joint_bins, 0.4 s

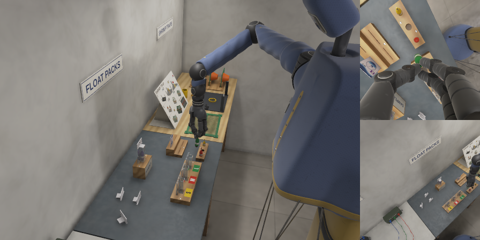R joints 98 66 -120 122 -68 -5 -3, 554 -406 195, -5 7 -100, -83 56 8, 0, tips 0 -9 177, 15 9 179, -15 6 178. Torso joints 939. Base. Camera 288 994 1103, 22 -84 -50, -96 -27 3

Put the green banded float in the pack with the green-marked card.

125 99 136 133 127 128 157 0 128 128 128 128 128 128 128 128 128 129 128 128 128
